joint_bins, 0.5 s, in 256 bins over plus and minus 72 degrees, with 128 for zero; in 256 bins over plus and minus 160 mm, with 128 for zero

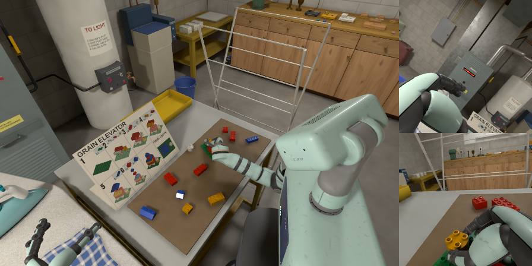R joints 0 13 14 111 -11 -93 154, 397 -517 28, 69 -39 -62, -49 -87 0, 14, tips 16 21 104, 14 58 105, 5 38 53. L joints 53 85 -16 112 111 -37 97, 506 210 496, 17 -98 -13, -98 -18 3, 81, tips 13 10 103, 18 -89 104, 3 -89 105. Torso joints 263. Base. Camera 228 335 893, 19 -71 -68, -97 -24 -1

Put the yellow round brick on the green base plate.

128 129 128 130 130 126 128 54 126 97 142 123 159 144 128 128 129 128 128 128 128 128 128 128 255 128 128 128 128 128 128 128 128 128 128 128 128 128
